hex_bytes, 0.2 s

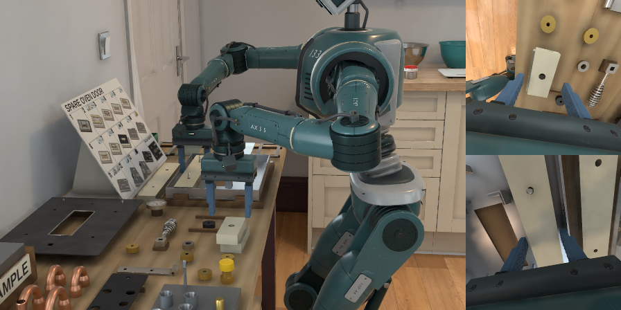R -118 511 1626, 0 100 0, -99 0 15, 58. L -17 478 1221, 0 100 1, -98 -1 20, 67. Base. Camera 558, -1 28 96, 100 2 0

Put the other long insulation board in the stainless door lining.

8358C77318008008007A1800800800800800800630800800800
